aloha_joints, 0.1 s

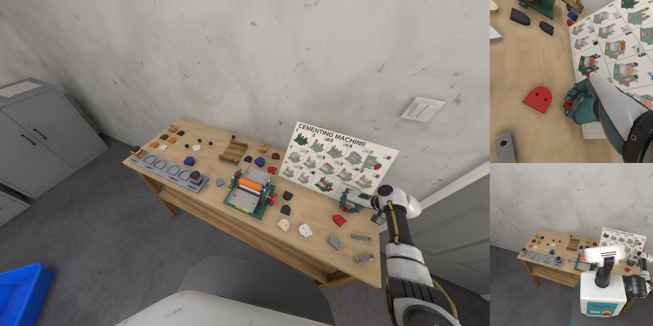R joints 20 30 70 59 -71 -59, 492 -384 18, 0 0 -100, 71 70 0, 8, tips 15 37 124, 24 61 125, 6 59 125, -10 40 60, -21 40 54. Torso joints 427. Base. Camera 70 10 727, 65 13 -75, 19 -98 0
[0.351, 0.522, 1.226, 1.028, -1.244, -1.027, 0.08, 0.015, 0.037, 0.124, 0.024, 0.061, 0.125, 0.006, 0.059, 0.125, -0.010, 0.040, 0.060, -0.021, 0.040, 0.054, 0.427, 0.000, 0.000, 0.000]

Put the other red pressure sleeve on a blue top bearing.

[0.340, 0.538, 1.277, 1.032, -1.265, -0.989, 0.00, 0.017, 0.049, 0.119, 0.023, 0.054, 0.123, 0.006, 0.052, 0.122, -0.010, 0.041, 0.058, -0.021, 0.041, 0.052, 0.427, 0.000, 0.000, 0.000]
